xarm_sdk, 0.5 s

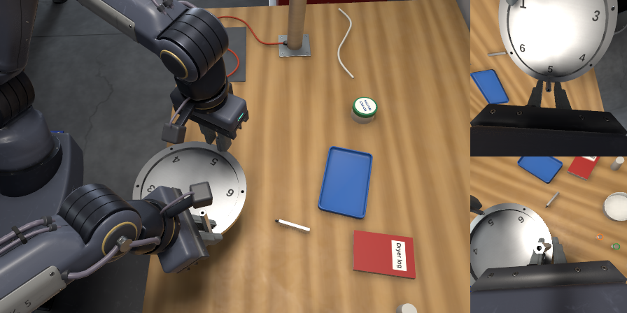R 523 -29 973, 40 31 -86, 52 -85 -6, 14. L 517 129 1001, 3 4 -100, -90 43 -1, 21. Camera 625 -235 1547, -12 52 -85, 99 11 -7
right.set_servo_cartesian([523.2, -29.4, 973.2, -175.9, -29.9, 29.5])
right.set_gripper_position(109)
left.set_servo_cartesian([516.6, 129.2, 1001.3, -179.7, 2.9, -115.2])
left.set_gripper_position(164)

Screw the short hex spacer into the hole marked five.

right.set_servo_cartesian([522.5, -29.1, 975.4, -174.3, -30.0, 28.7])
right.set_gripper_position(0)
left.set_servo_cartesian([517.2, 130.6, 1000.9, -179.8, 0.2, -94.2])
left.set_gripper_position(2)
